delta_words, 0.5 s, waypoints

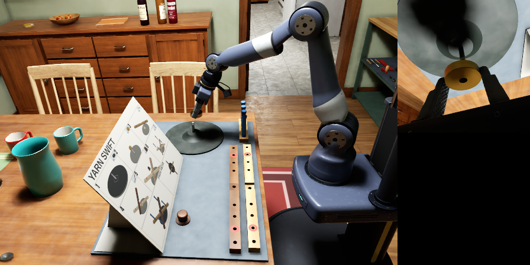R -47 589 1075, -41 91 5, -13 0 -99, 49. Base. Camera 721, -3 54 84, 100 6 0

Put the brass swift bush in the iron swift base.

R down 17 away 1 close 10 B499500499
